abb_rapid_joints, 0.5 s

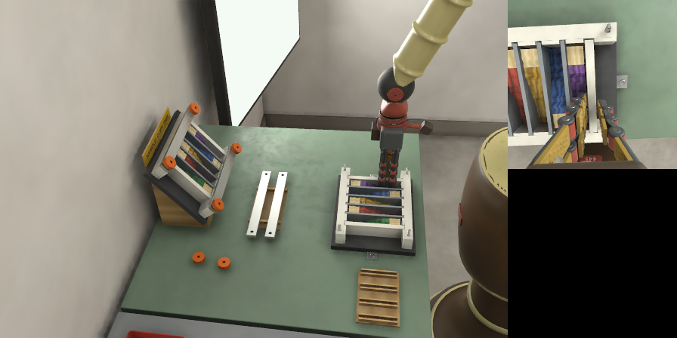R joints 2 -4 44 117 0 24 -2, 394 -10 56, 0 0 -100, 1 -100 0, 16. Torso joints 186. Base. Camera 451 1081 1022, 20 -73 -65, -98 -19 -8
MoveAbsJ [1.7,-4.5,43.9,116.8,-0.3,23.7,-1.7], vmax, fine, tool0;
g_MoveTo 16.1;
Set_torso [186.1];
Set_base [0.0,0.0,0.0];

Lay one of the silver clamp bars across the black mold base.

MoveAbsJ [0.7,-3.9,41.5,114.5,-0.5,27.8,-7.8], vmax, fine, tool0;
g_MoveTo 32.0;
